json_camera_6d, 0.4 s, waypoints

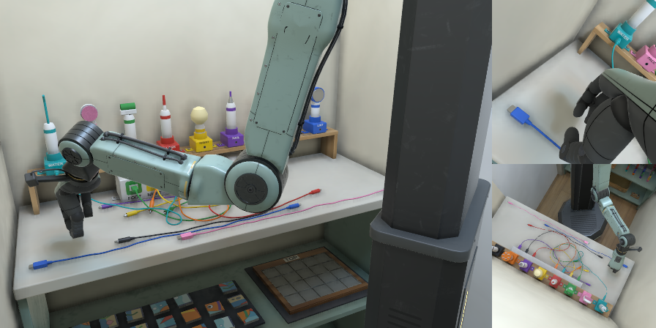R -388 158 979, 1 96 27, -52 -23 82, 10, tips 23 36 129, 24 78 131, 8 52 89, -13 48 80. Base. Camera 533, -2 -94 -35
{"arm": {"position": [-0.388, 0.158, 0.979], "rotation": [-0.854, 0.153, -0.497, -0.520, -0.227, 0.824], "gripper": 0.010, "thumb": [0.023, 0.036, 0.129], "index": [0.024, 0.078, 0.131], "middle": [0.008, 0.052, 0.089], "ring": [-0.013, 0.048, 0.080]}, "base": [0.000, 0.000, 0.000]}

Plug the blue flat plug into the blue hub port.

{"arm": {"position": [-0.419, 0.180, 0.944], "rotation": [-0.887, -0.008, -0.462, -0.438, -0.304, 0.846], "gripper": 0.011, "thumb": [0.023, 0.036, 0.129], "index": [0.024, 0.077, 0.131], "middle": [0.008, 0.052, 0.090], "ring": [-0.013, 0.048, 0.079]}, "base": [0.000, 0.000, 0.000]}
